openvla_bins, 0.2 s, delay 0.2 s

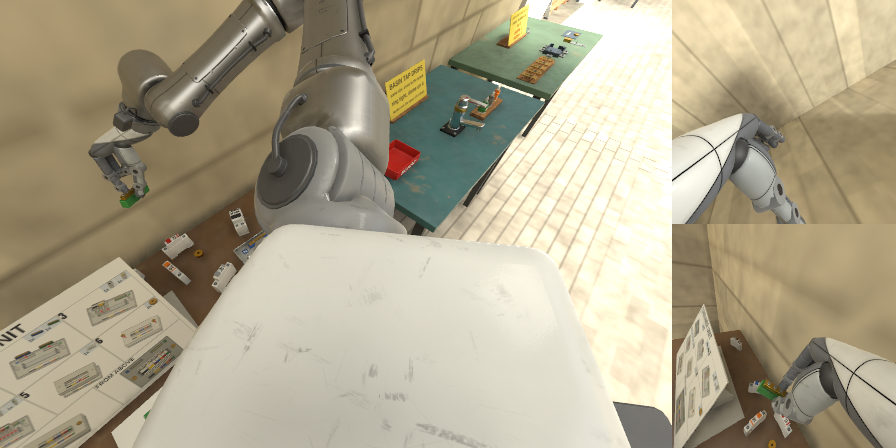R -429 -71 559, -3 83 56, -100 -7 5, 2, tips 16 37 134, 17 63 135, 7 49 68, -11 47 60. L -389 516 -254, -77 -55 30, 63 -67 39, 104, tips 9 10 133, 25 -112 135, 6 -113 135, -11 -113 131. Base. Head -83 55. Camera 763, 0 -58 -82

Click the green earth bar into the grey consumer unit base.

128 128 128 129 128 128 0 128 128 128 128 128 128 128 128 128 128 128 128 128 128 128 128 128 128 255 128 128 128 128 128 128 128 128 128 128 128 128 124 124 115 128 128
